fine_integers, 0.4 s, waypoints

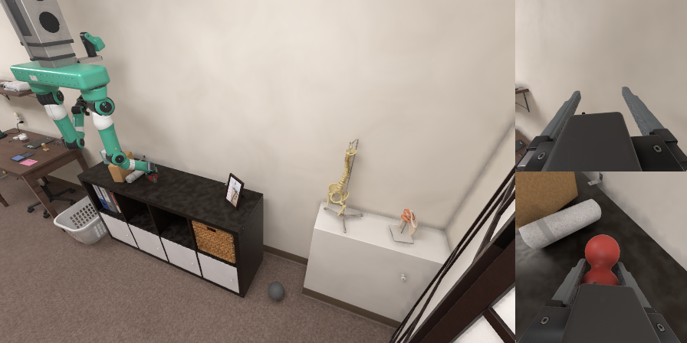R 245 -108 828, 45 54 -71, 76 -65 -1, 58. L 379 420 1354, 85 49 17, 50 -87 0, 80. Base. Camera -840 -1421 1904, 76 31 -58, 37 -93 -1
24517,-10782,82764,-23999,-10984,-9811,5802,37910,41952,135366,-17383,-4654,-20661,8000,0,0,0

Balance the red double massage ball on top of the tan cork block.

26199,2588,93523,-24757,-7996,-9871,4799,37920,41942,135363,-17390,-4661,-20665,8000,0,0,0
